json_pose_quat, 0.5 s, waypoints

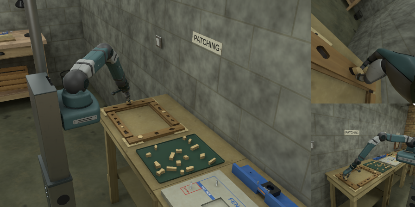R 539 506 55, 33 -11 -94, 31 95 0, 8, tips 15 30 124, 15 63 126, 6 44 68. Base. Camera -255 -1377 1073, 42 78 -46, 88 -47 0
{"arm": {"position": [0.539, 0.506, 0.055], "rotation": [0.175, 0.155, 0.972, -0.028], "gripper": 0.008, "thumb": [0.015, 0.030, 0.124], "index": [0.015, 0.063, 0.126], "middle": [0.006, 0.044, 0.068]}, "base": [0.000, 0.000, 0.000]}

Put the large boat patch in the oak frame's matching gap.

{"arm": {"position": [0.535, 0.507, 0.044], "gripper": 0.000, "thumb": [0.015, 0.035, 0.124], "index": [0.015, 0.059, 0.124]}, "base": [0.000, 0.000, 0.001]}
